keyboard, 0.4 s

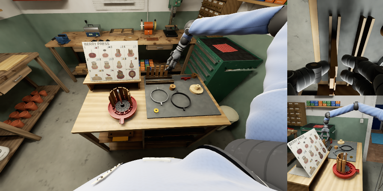R 228 540 796, -37 93 -6, 5 -4 -100, 21, tips 0 -22 177, 15 21 178, -15 21 178. Base. Head -10 50. Camera 1538, 0 77 64, 100 0 0

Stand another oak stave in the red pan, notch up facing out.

> r1 w1 x21 thumb 0 3 0 index 0 -4 0 middle 0 -3 0
